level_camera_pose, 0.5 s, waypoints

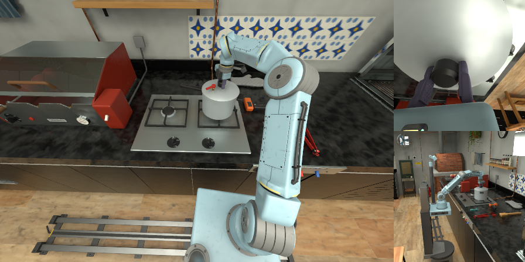R 139 407 624, 1 100 0, 32 0 -95, 39. Base. Head 8 52. Camera 1566, 0 79 62, 100 0 0
R535602406501600500532500405039 B500500500 E500500

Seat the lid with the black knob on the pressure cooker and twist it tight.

R533608406501600497501497400022
